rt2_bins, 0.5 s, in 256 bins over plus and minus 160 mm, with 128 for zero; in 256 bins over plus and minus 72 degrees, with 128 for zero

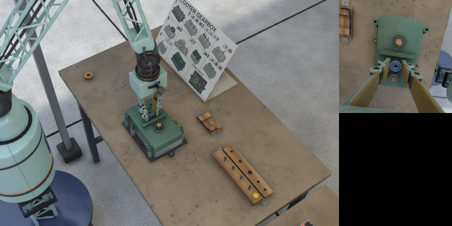R 540 -194 114, 0 0 -100, -100 0 0, 35. Camera 6 -1146 1547, 33 50 -80, 84 -55 0

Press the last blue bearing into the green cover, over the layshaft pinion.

0 128 128 138 128 128 128 194
